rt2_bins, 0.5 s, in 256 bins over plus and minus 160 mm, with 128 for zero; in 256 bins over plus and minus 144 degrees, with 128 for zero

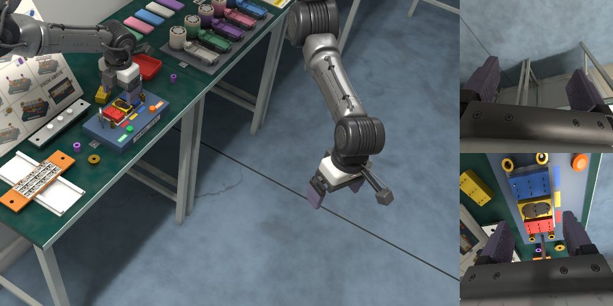R -51 -164 106, 0 0 -100, 86 51 0, 68. L 512 106 212, 0 0 -100, 0 -100 0, 94. Base. Camera 906 -474 1022, -53 39 -75, 48 87 12

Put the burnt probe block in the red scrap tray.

0 126 131 116 128 128 128 71 128 128 128 128 128 128 0 128 128 128
